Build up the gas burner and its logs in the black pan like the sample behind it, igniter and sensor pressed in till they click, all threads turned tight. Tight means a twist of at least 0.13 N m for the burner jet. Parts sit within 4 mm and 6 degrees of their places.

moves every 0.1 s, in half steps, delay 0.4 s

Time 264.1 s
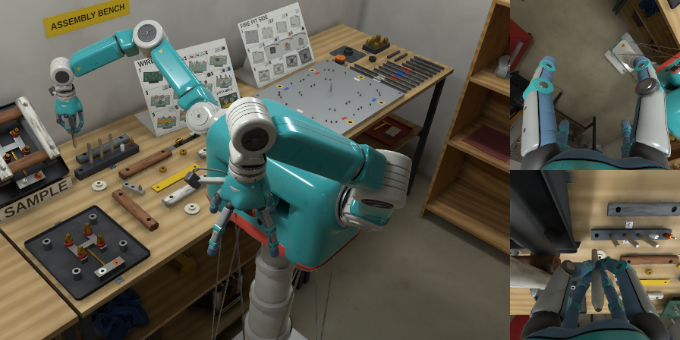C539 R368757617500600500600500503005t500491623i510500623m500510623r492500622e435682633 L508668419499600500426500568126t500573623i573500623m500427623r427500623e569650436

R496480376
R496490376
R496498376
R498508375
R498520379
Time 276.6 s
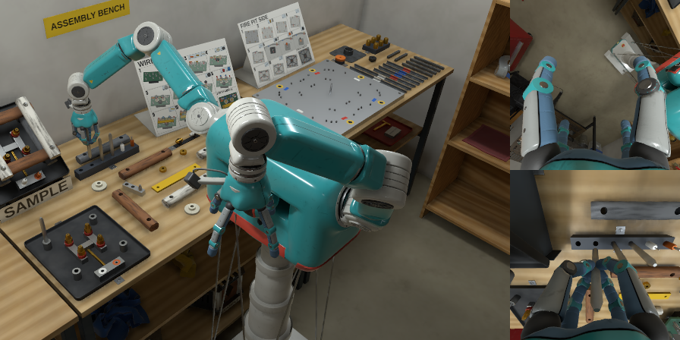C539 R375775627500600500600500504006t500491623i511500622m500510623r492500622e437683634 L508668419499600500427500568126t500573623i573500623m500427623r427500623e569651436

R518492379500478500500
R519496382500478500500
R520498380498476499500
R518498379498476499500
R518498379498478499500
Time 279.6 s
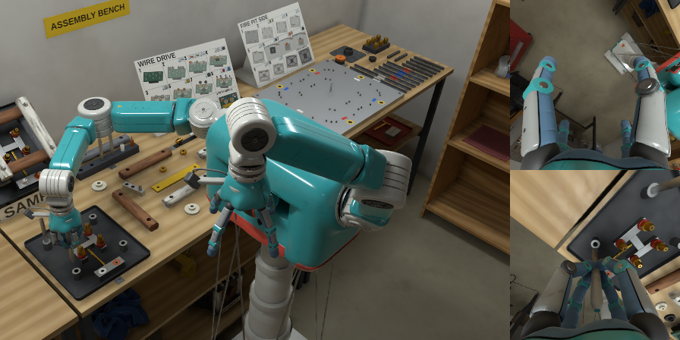C539 R394775505500600500567500574005t500491623i511500622m500510623r492500622e402720578 L508668418499600500427500568126t500573623i573500623m500427623r427500623e569650436

R502526501
R502516501
R502512501
R502514501
R502520501
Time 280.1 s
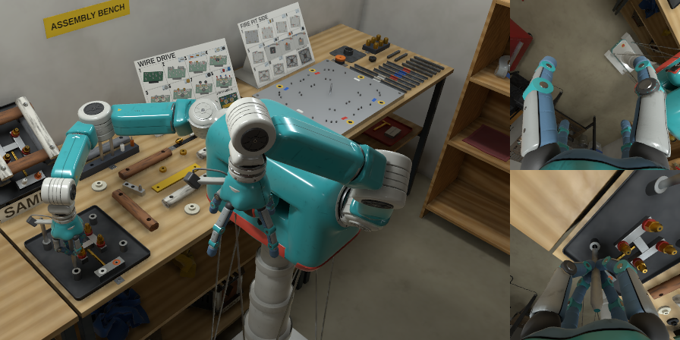C539 R395782506500600501567499574005t500491623i511500622m500510623r492500622e402723577 L508668418499600500427500568126t500573623i573500623m500427623r427500623e569650436

R502524501
R501522503
R499516502
hold
R502498501
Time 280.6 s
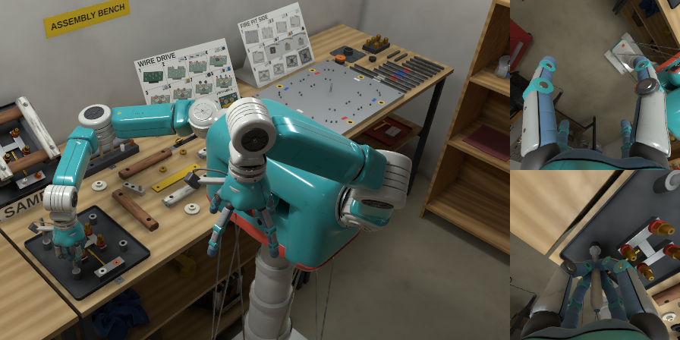C539 R395788505500600501567499574005t500491623i511500622m500510623r492500622e403726577 L508668418499600500427499568126t500573623i573500623m500427623r427500623e569650436

Rm501470478
Rm501470478
Rt500516490i477500485m501476484r523500484
Rt500506497i492500496m500491496r508500496
Rt500499500i501500500m500501500r499500500
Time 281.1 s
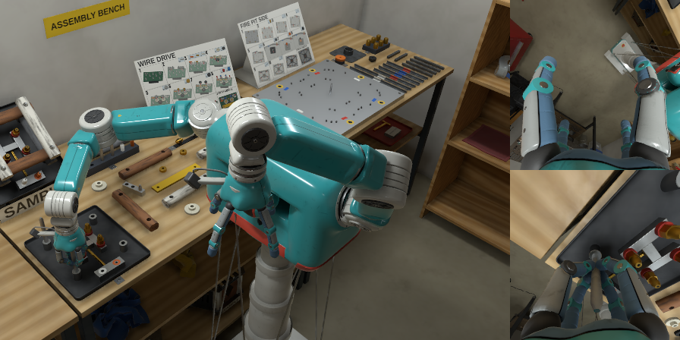C539 R395792505500600501568499574005t500491623i511500622m500510623r492500622e403728576 L508668418499600500427499568126t500573623i573500623m500427623r427500623e569650436

Rt500498500i502500500m500502500r498500500
Rt500497499i503500499m500503499r497500499
R502500501t500496499i503500499m500504499r496500499
Rt500490500i510500500m500510500r490500500
Rt500492501i508500501m500508501
Ri505500501m500506500
hold
R501494503
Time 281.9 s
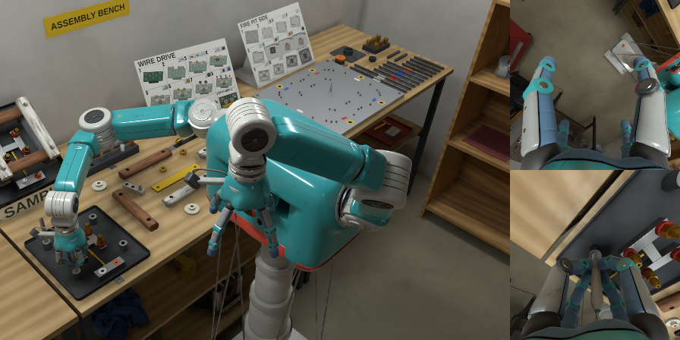C539 R395792505500600501568499574015t500486622i515500622m500514623r487500622e403728576 L508668418499600500427499568126t500573623i573500623m500427623r427500623e569650436

R501476503
R500454500
R500432500
R500420504
R499424528500504500500
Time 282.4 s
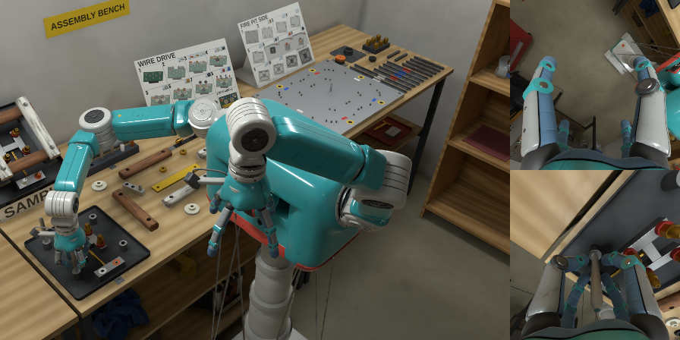C539 R395792506501600501567499574029t500479624i521500623m500521623r479500623e403728576 L508668418499600500427499568126t500573623i573500623m500427623r427500623e569650436

R495436557500510500500
R493456591500516500500
R491478614500518500500
R490490622500520500500
R490494622500522500500
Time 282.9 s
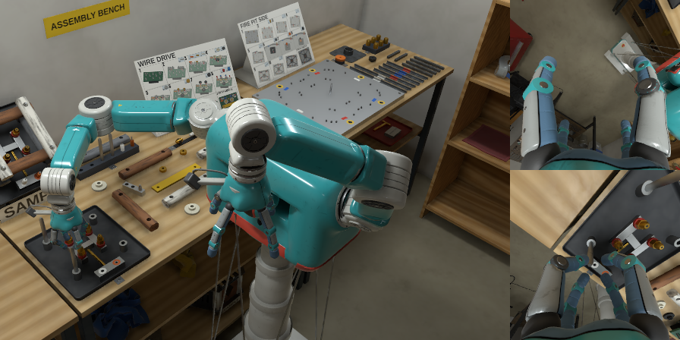C539 R395774510500600501569499572029t500479624i521500623m500521623r479500623e402719580 L508668418499600500426499568126t500573623i573500623m500427623r427500623e569650436

R491496620500522500500
R490498622500522500500
R490498622500520500500
R490498622500520500500
R490500622500522500500
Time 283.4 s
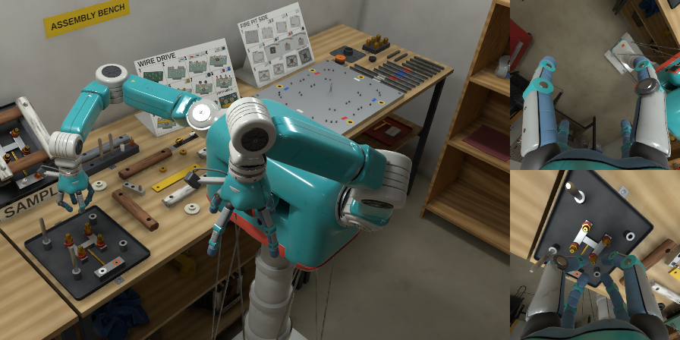C539 R392769541500600500582500558029t500479624i521500623m500521623r479500623e408708608 L508668419499600500427499568126t500573623i573500623m500427623r427500623e569650436

R491500620501522498500
R490498622500520500500e561450531
R490498622500520500500
R490500622500522500500
R489500624502522501500
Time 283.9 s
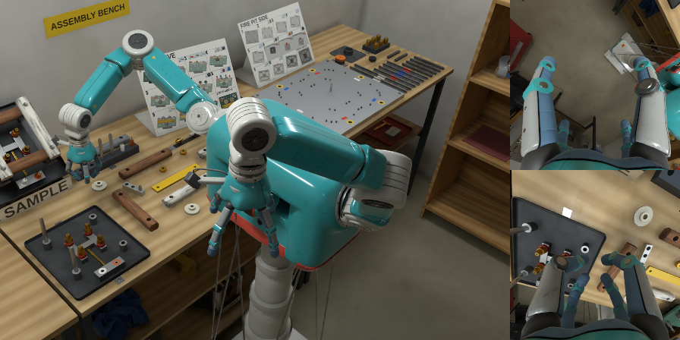C539 R389770575500600500592500540029t500479624i521500623m500521623r479500623e426690628 L508668419499600500427500568126t500573623i573500623m500427623r427500623e569650436

R488498621500520500500
R490500618500520500500
R492500612500520500500
R493498602500518500500
R494498574502512501500
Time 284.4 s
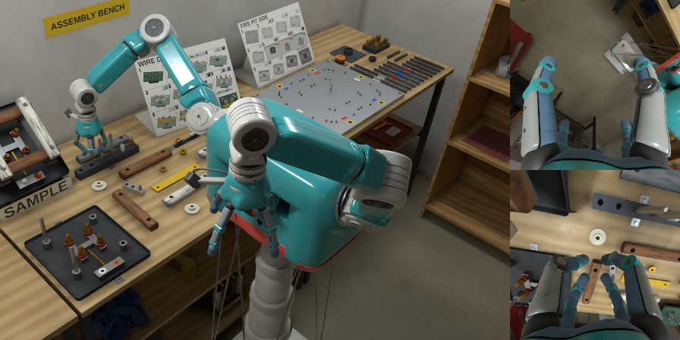C539 R385770608500600500598500520029t500479624i521500623m500521623r479500623e440678634 L508668419499600500427499568126t500573623i573500623m500427623r427500623e569650436

R496500549502508501500
R498498523
hold
hold
hold
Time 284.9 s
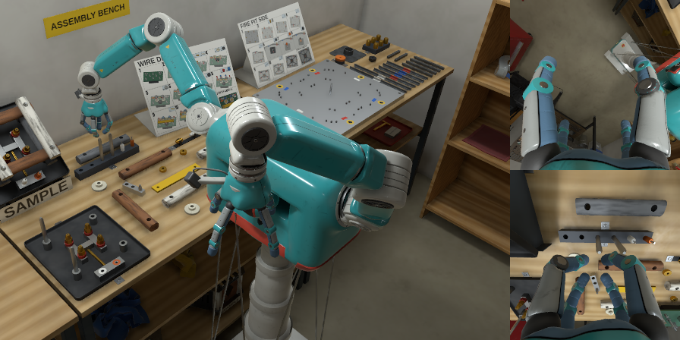C539 R383771635500600500600500505029t500479624i521500623m500521623r479500623e444677636 L508668419499600500427499568126t500573623i573500623m500427623r427500623e569650436

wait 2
R500500500
hold
R500500500
R500498500
hold
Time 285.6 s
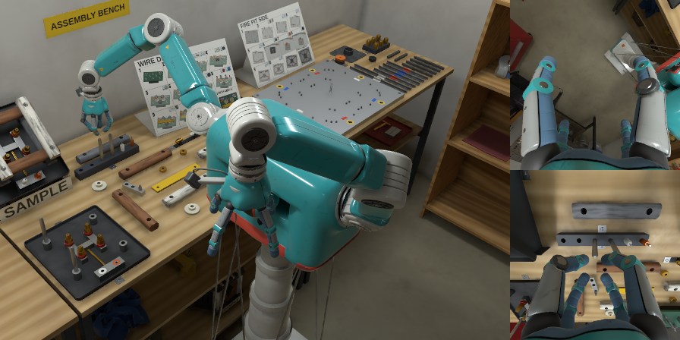C539 R383771636500600500600500504029t500479624i521500623m500521623r479500623e444677636 L508668419499600500427499568126t500573623i573500623m500427623r427500623e569650436

R500500500
R500516500
R501536503
R501558503
R500572500
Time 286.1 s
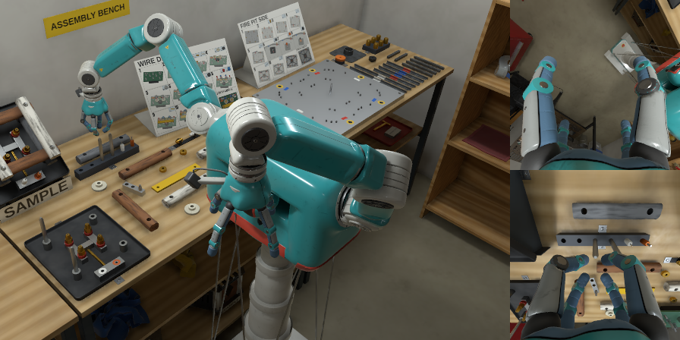C539 R383771636500600500600500504029t500479624i521500623m500521623r479500623e444677636 L508668419499600500427499568126t500573623i573500623m500427623r427500623e569650436

R500566500
R500552500
R502536501
R502524501
R501510503
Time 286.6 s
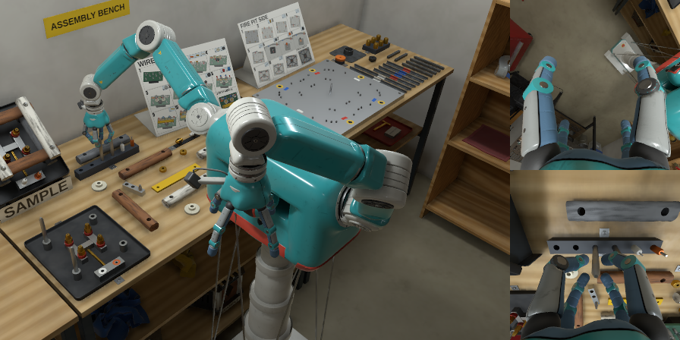C539 R383785636500600500600500504029t500479624i521500623m500521623r479500623e438682635 L508668419499600500427499568126t500573623i573500623m500427623r427500623e569650436

R500502500
hold
hold
Rt500505499i496500500m500497500r503500500
Rt500506499m500496500r504500500
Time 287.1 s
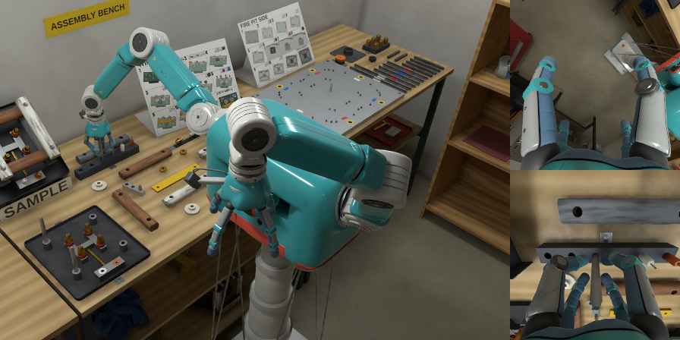C539 R383793636500600500600500504029t500479624i521500623m500521623r479500623e433687634 L508668419499600500427499568126t500573623i573500623m500427623r427500623e569650436

Rt500506500i495500500m500496500r504500500
Rt500504500i495500500m500496500r504500500
Rt500504500i495500500m500495500r504500500
Rt500505500i495500500r505500500
Ri495500500m500495500r505500500
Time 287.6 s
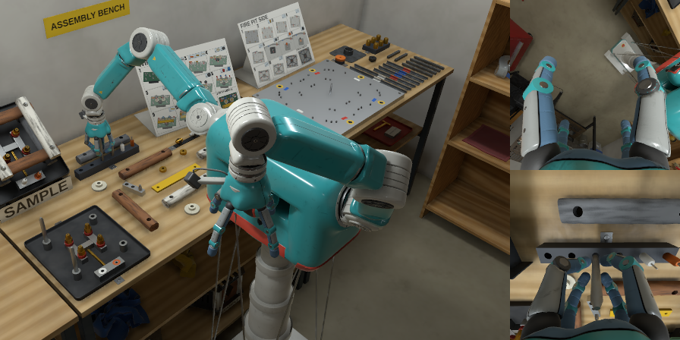C539 R383793636500600500600500504022t500484623i518500623m500519623r482500623e433687633 L508668419499600500427500568126t500573623i573500623m500427623r427500623e569650436

Rt500505500i495500500m500495500r505500500
Rt500505500i494500500m500495500r505500500
Rt500500499i499500500m500500499r505500500
Rt500505496i491500495m500491495r508500496
Rt500514491i480500486m500479487r519500487
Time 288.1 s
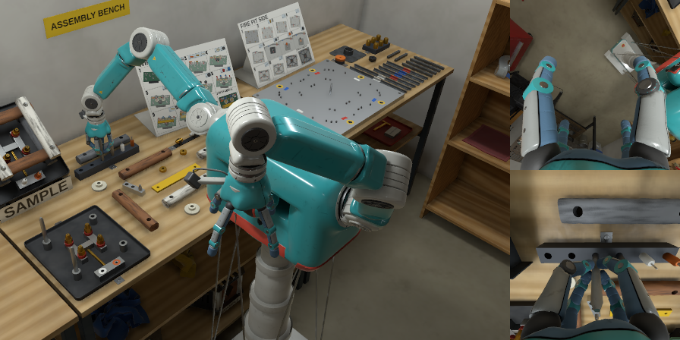C539 R383793636500600500600500504010t500490623i512500624m500513623r488500623e433687633 L508668419499600500427499568126t500573623i573500623m500427623r427500623e569650436

Rt500521486i470500477m500471479r528500478
Rt500521486i470500476m500470478r529500477
R502492501
R502474501
R500454500
R500432500e534474513
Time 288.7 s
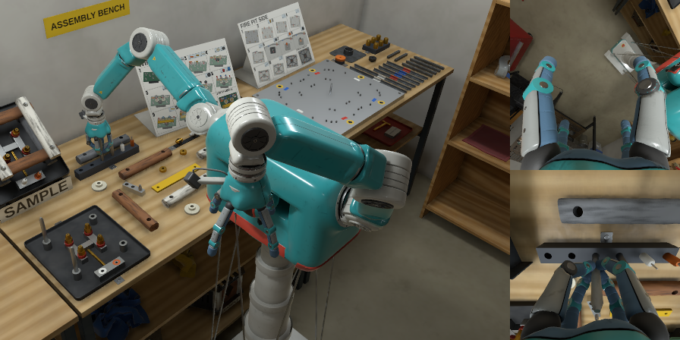C539 R383793636500600500600500504006t500492622i510500623m500511623r491500623e433687633 L508668419499600500427500568126t500573623i573500623m500427623r427500623e569650436

R502414496
R503408477
R508416451
R512438418
R513460390
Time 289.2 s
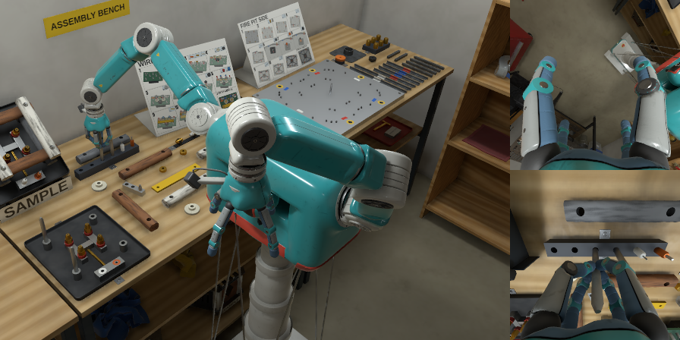C539 R383784636500600500600500504005t500493622i510500623m500511623r491500623e437683635 L508668419499600500427500568126t500573623i573500623m500427623r427500623e569650436

R515478380
R515488376498502499500
R516494374
R518500375498500499500
R517506376
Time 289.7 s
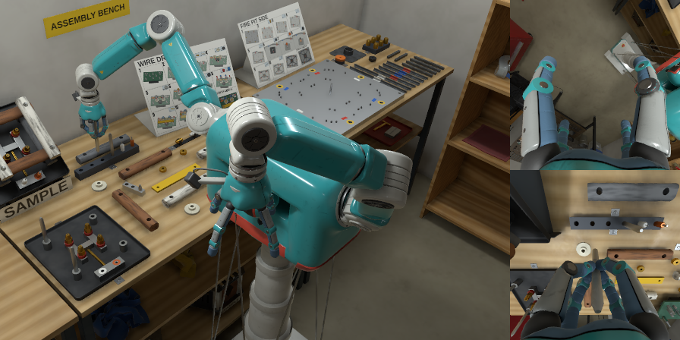C539 R385766619500600500600500504005t500493622i510500623m500511623r491500623e445675635 L508668419499600500426500568126t500573623i573500623m500427623r427500623e569650436

R515512380
R515524386
R514534403
R510538437
R504534471
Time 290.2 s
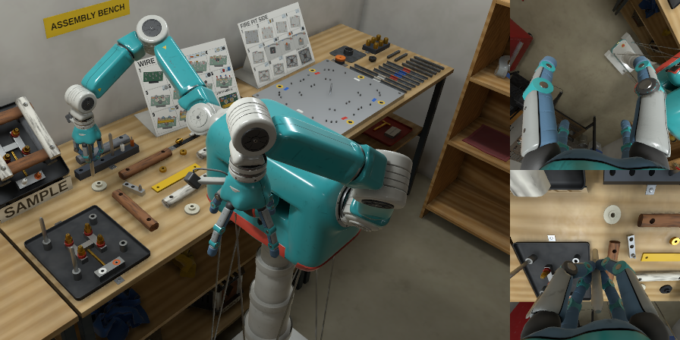C539 R390765584500600500600500504005t500493622i510500623m500511623r491500623e435680631 L508668419499600500427500568126t500573623i573500623m500427623r427500623e569650436

R503518493
R503504499
hold
hold
R499512502
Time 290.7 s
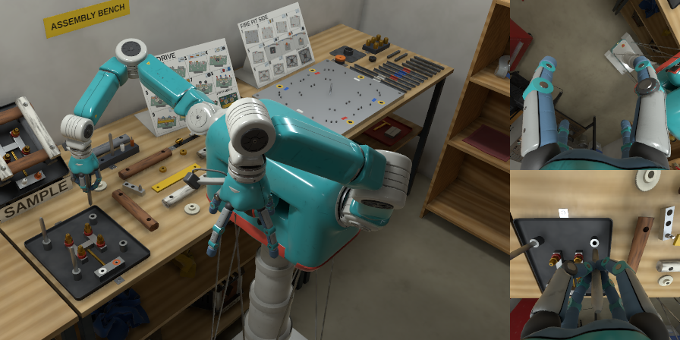C539 R392774562500600500600500504005t500493622i510500623m500511623r491500623e421696625 L508668418499600500427499568126t500573623i573500623m500427623r427500623e569650436

R499528502501500498500
R499536502
R499534502
R499526502t500519487i470501477r529501477
R502518501
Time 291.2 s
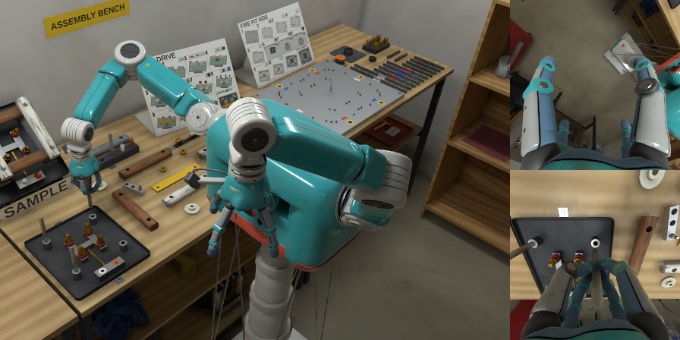C539 R392776562500600499600500504005t500493622i510500623m500511623r491500623e420697624 L508668418499600500427499568126t500573623i573500623m500427623r427500623e569650436

R502514501
R502514501
R502520501e494506493
R500526500
R500522500
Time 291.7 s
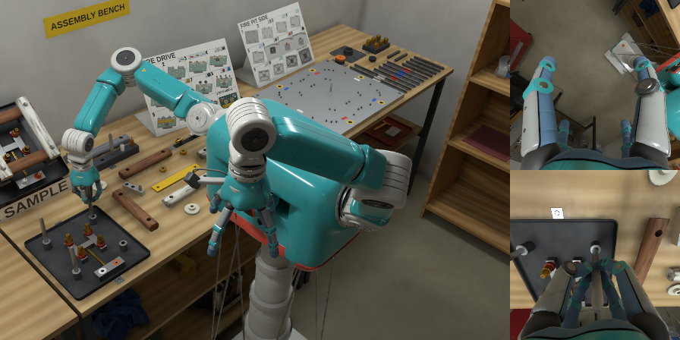C539 R392785562501600500600499503005t500493622i509500623m500511623r491500623e418702623 L508668419499600500427499568126t500573623i573500623m500427623r427500623e569650436

R501516503
R501506503
hold
hold
hold
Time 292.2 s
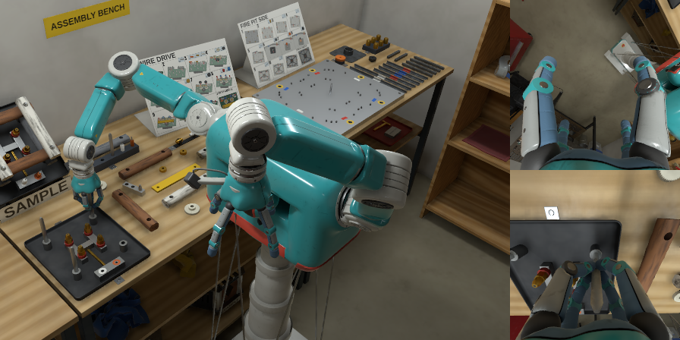C539 R392792562501600500600499504005t500493622i509500623m500511623r491500623e416705622 L508668418499600500427499568126t500573623i573500623m500427623r427500623e569650436

R502500501501500498500t500510494i483501490m501483490r516501490
Rt500499500i499500500m500499500r501500500
Rt500499500i501500500m500501500r499500500
Rt500498500i502500500m500503500r498500500
R501502503t500497499i503500499m500503499r497500499
Rt500491500i508500500m500508500r492500500
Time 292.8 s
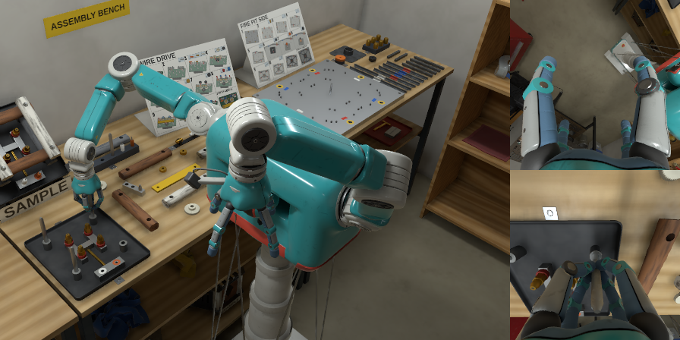C539 R392792562501600500600499503006t500492622i510500623m500511623r491500623e416706622 L508668419499600500427499568126t500573623i573500623m500427623r427500623e569650436

Rt500490500i510500500m500509500r490500500
Rt500492501i507500500m500505501r492500501
Rm500502500r496500500
hold
R500486500
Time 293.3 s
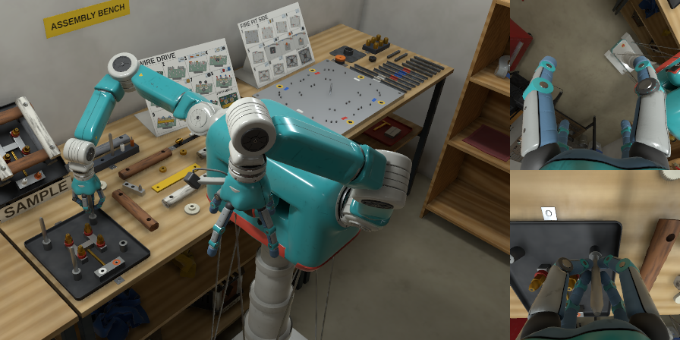C539 R392793562502600500600498503019t500485622i516500623m500517623r485500623e416706622 L508668419499600500427499568126t500573623i573500623m500427623r427500623e569650436

R500464500
R500440500
R502420501
R501418518
R499430552
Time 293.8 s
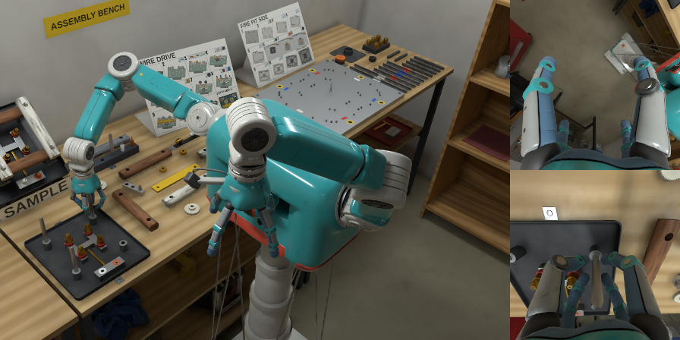C539 R392791562502600500600498504028t500479623i521500623m500521623r479500623e416705622 L508668419499600500427500568126t500573623i573500623m500427623r427500623e569650436

R499450587
R501472612
R500486624
R498494628499500502500
R498498630e556460516
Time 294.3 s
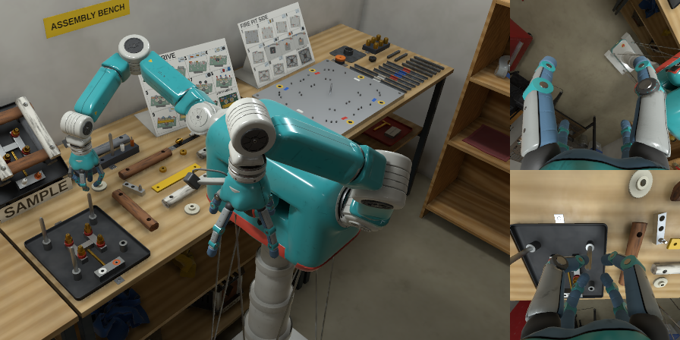C539 R392772570502600500600498504029t500479623i521500623m500521623r479500623e423693626 L508668418499600500427500568126t500573623i573500623m500427623r427500623e569650436

R498500630e546476516
R497500626e534486513
R497500626e527494512
R498500624
R500500616
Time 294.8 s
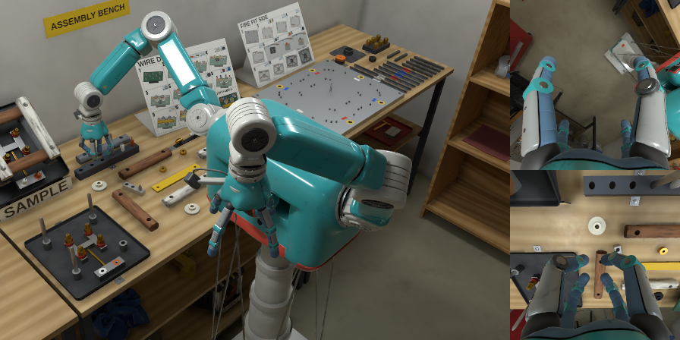C539 R391770604501600499600499503029t500479623i521500623m500521623r479500623e442675632 L508668418499600500427499568126t500573623i573500623m500427623r427500623e569650436

R499500596
R501500568
R500500539
R500498515501500503500
hold
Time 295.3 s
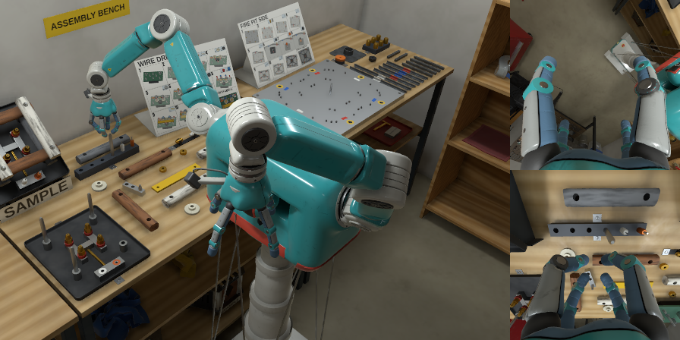C539 R390771637501600499600499503029t500479623i521500623m500521623r479500623e449674636 L508668419499600500427499568126t500573623i573500623m500427623r427500623e569651436

hold
hold
R500518500
R500538500501500498500
R498560499
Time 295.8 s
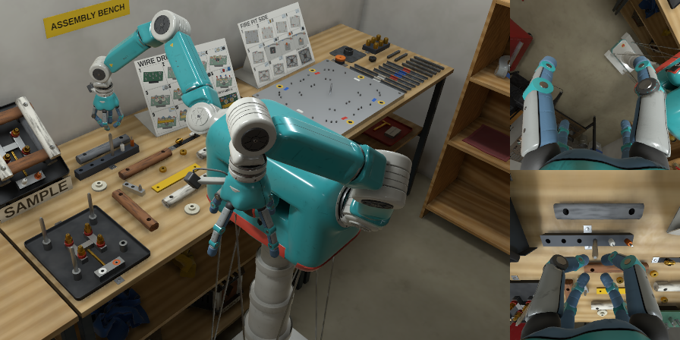C539 R390771644499600500600501503029t500479623i521500623m500521623r479500623e449675637 L508668419499600500427499568126t500573623i573500623m500427623r427500623e569651436

R500572500
R502564501
R502550501
R500536500
R500526500
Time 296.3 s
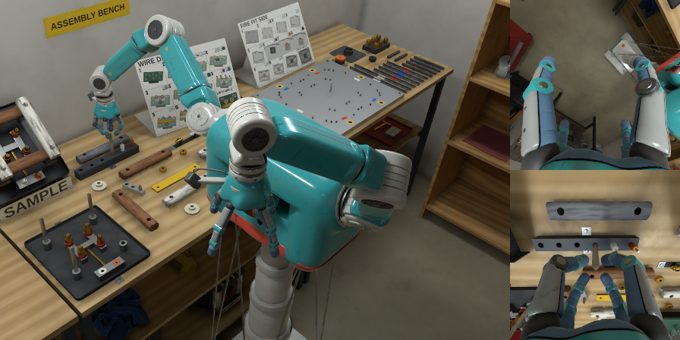C539 R390781644500600500600500503029t500479623i521500623m500521623r479500623e444678637 L508668419499600500427499568126t500573623i573500623m500427623r427500623e569650436

R502512501
R502502501
hold
hold
Rt500505500i496500500m500497500r503500500
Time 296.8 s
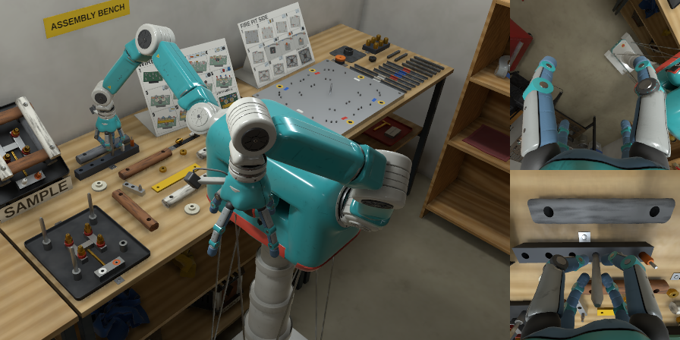C539 R390793644500600500600500503029t500479623i521500623m500521623r479500623e437685636 L508668419499600500427499568126t500573623i573500623m500427623r427500623e569651436

Ri495500500m500496500r504500500
Rt500505500m500496500r504500500
Rt500505500i495500500m500495500r504500500
Rt500505500i495500500m500495500r504500500
Rt500505500i495500500m500495500r505500500
Rt500505500i495500500m500495500r505500500
Rt500505500i495500500m500495500r505500500
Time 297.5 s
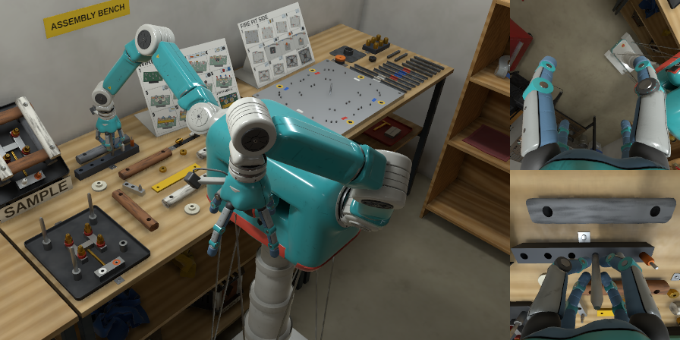C539 R390793644500600500600500503020t500484623i517500623m500517623r483500623e437685635 L508668419499600500427499568126t500573623i573500623m500427623r427500623e569651436

Rt500501500i494500500m500499500r505500500
Rt500500499i500500499m500500499r505500500
Rt500507496i491500495m500491495r507500496
Rt500516491i480500487m500479488r518500488
Rt500521487i471500479m500472481r526500480
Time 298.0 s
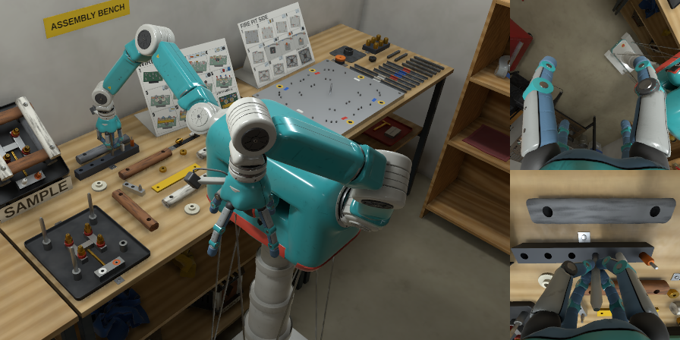C539 R390793644500600500600500503009t500490624i511500624m500513624r489500624e437685635 L508668419499600500427499568126t500573623i573500623m500427623r427500623e569650436

Rt500516490i476500484m500477485r521500485
R502494501i477500485m500477486r520500486
R502480501
R500460500
R500440500e535474511
R500424500
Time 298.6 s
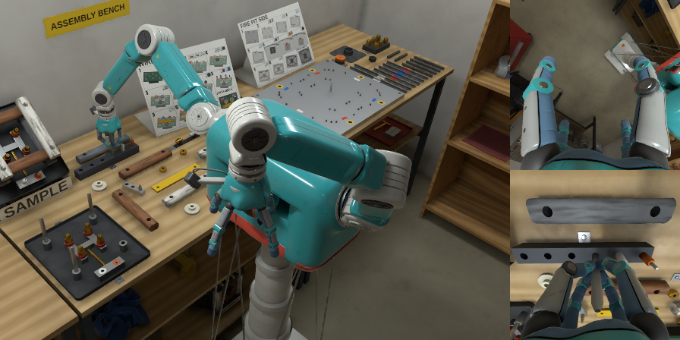C539 R390793644500600500600500503006t500492623i510500623m500511623r491500623e437685635 L508668419499600500427500568126t500573623i573500623m500427623r427500623e569651436

R502416496t500517490i476500483m500476484r522500485
R500418485500502500500t500519488i473500480m500473481r524500482
R491430450500508500500t500521486i471500477m500471478r527500479
R484448417500516500500t500521485i470500476m500470477r528500478
R481468398500520500500
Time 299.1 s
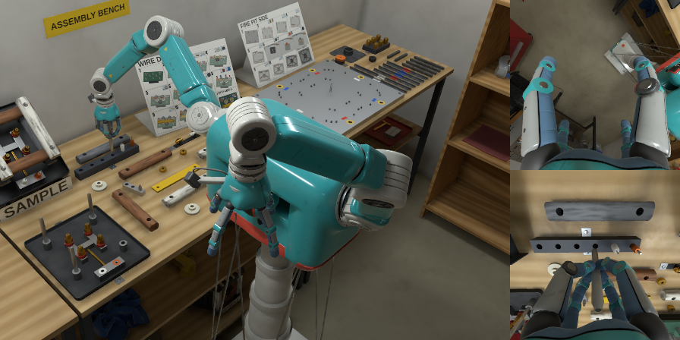C539 R390779644500600500600500503006t500492623i510500623m500511623r491500623e444679637 L508668419499600500426499568126t500573623i573500623m500427623r427500623e569650436

R480482391498520499500
R482492387498522499500
R481498389499522502500e463520490
R482504387499522502500
R481506389497522501500
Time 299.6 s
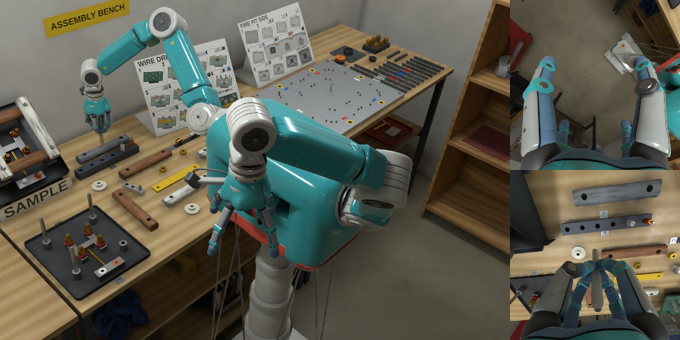C539 R387765625500600500600500491005t500492623i510500623m500511623r491500622e448672635 L508668419499600500426500568126t500573623i573500623m500427623r427500623e569650436

R484514401498520499500
R487522420500516500500
R490526448500510500500
R495524472500506500500
R500514489
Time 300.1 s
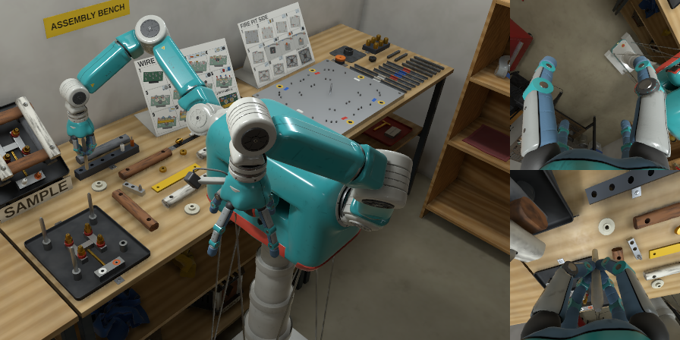C539 R382766594500600500596500472005t500492623i510500623m500511623r491500622e437678631 L508668419499600500427499568126t500573623i573500623m500427623r427500623e569650436

hold
hold
hold
hold
hold
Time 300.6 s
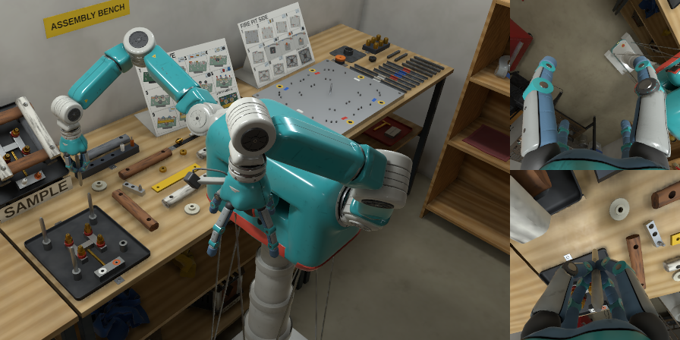C539 R380772583500600500594500465005t500492623i510500623m500511623r491500622e427688628 L508668419499600500427499568126t500573623i573500623m500427623r427500623e569650436

R501496503
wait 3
B497500500
B486500500
B472500500
B459500500
B450500500
B445500500
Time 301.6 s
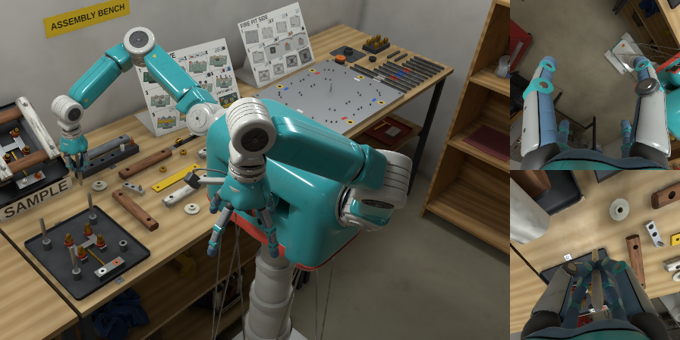C539 R380772584500600500594500465005t500492623i510500623m500511623r491500622e428687629 L508668419499600500427500568126t500573623i573500623m500427623r427500623e570650436

B445500499
Ri470501476m501470477 B448500499
Ri470501476m501470477 B456500498
Ri470501476m501470477 B468500498
Ri470501476m501470477 B482500498
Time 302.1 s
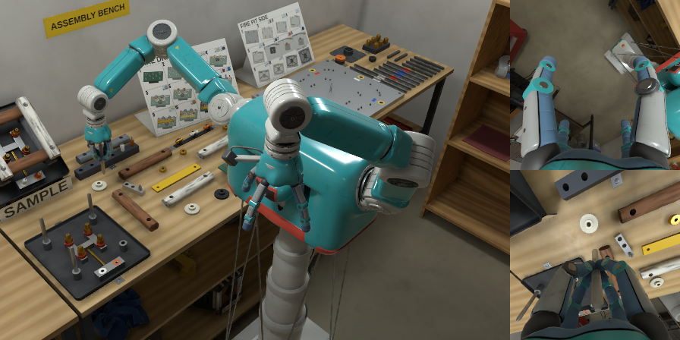C539 R396772602500600500594500465005t500492623i510500623m500511623r491500622e444687646 L524668437499600500427499568126t500573623i573500623m500427623r427500623e585650453

Ri470501476m501470477
Ri470501476m501470477r528501477
Ri470501476m501470477r528501477
Ri470501476m501470477
Ri470501476m502470477r528501478
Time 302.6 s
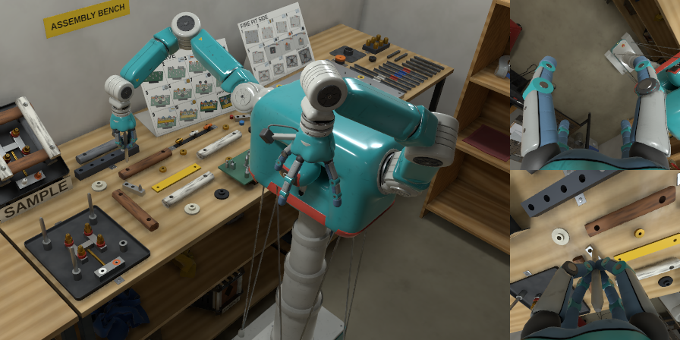C539 R410771617500600499594500465005t500492623i510500623m500511623r491500622e458687661 L538668452499600499427500568126t500573623i573500623m500427623r427500623e599650468

Rt501521486i470501476m502470477r528501478
Rt501521486i470501476m502470477r528501478
Rt501521486i470501476m502470477r528501478
Ri470501476m502470477r528501478
Rt501521485i470501476m502470477r528501478
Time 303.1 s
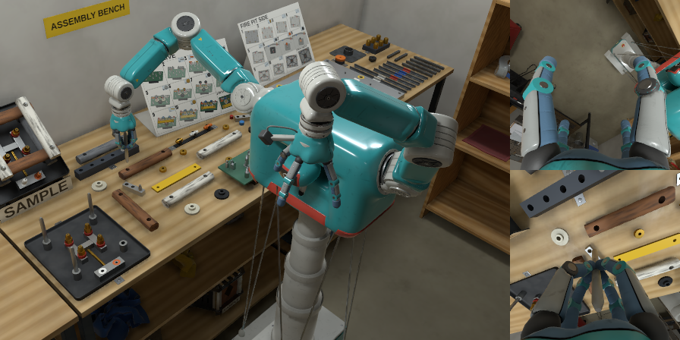C539 R410772617500600500593500464005t500492623i510500623m500511623r491500622e458687661 L538668452499600500427500568126t500573623i573500623m500427623r427500623e599650468

R503498488500502500500t501521485i470501476m502470477r528501478
R505498469500504500500t501521485i470501476m502470477r528501478
R509500445500506500500t501521486i470501476m502470477r528501478
R513500421500510500500t501521486i470501476m502470477r528501478
R515500402500514500500t501521486i470501476m502470477r528501478
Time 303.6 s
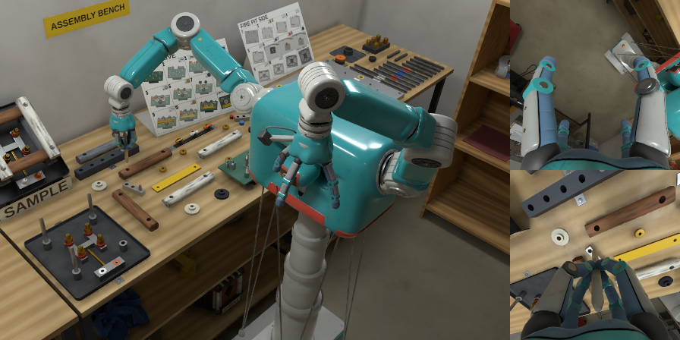C539 R410772617500600500593500464005t500492623i510500623m500511623r491500622e458687661 L537668451499600500427500568126t500573623i573500623m500427623r427500623e599650468

R518502390500516500500t501521485i470501476m502470477r528501478
R518504384499516502500t501521485i470501476m502470477r528501478
R518502385499516502500t501521485i470501476m502470477r528501478
R519502386500516500500t501521486i470501476m502470477r528501478
R520502384498518499500t501521486i470501476m502470477r528501478
